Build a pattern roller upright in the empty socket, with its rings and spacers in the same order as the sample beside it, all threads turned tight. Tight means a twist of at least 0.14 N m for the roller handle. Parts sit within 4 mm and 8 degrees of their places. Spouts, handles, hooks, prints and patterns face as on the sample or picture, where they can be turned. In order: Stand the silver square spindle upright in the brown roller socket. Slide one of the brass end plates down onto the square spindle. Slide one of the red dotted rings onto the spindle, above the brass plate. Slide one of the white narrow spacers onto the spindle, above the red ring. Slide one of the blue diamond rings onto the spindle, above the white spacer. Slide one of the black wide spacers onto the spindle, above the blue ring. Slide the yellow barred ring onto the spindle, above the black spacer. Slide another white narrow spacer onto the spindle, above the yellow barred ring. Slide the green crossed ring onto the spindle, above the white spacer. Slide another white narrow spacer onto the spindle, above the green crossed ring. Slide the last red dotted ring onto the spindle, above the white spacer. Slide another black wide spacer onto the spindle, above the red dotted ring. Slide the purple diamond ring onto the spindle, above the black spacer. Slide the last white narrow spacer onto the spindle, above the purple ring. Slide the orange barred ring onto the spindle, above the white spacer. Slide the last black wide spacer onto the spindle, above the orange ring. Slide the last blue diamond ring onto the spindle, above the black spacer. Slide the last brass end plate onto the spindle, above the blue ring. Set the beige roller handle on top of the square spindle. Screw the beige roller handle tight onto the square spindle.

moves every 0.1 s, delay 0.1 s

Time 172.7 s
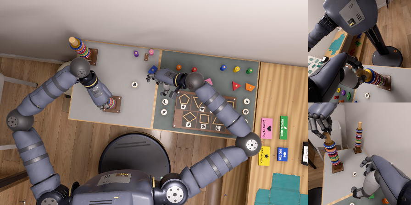C586 R501800290465587465430500571046t514505621i515589623m507543574r490540566l479539559e589758232 L444788274500600500449500586019t519470624i523436625m505437625r490457556l478458551e374756251

Lt491473489
hold
hold
Lt490473489m501512495
hold
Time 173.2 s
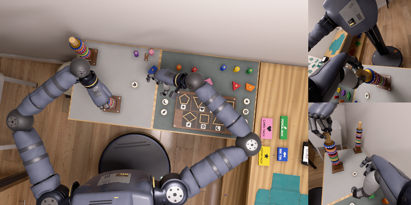C586 R501800290465587465430500571046t514505621i515589623m507543574r490540566l479539559e589758232 L444788274500600500449500586019t518470624i523436625m505437625r490457556l478458551e374756251

hold
L500499499500498501500t495486496i499507498m500506498
L500499499500496501500t501500500i500499500m499500500
L499499499500496500500t500501500i500498500m500499500
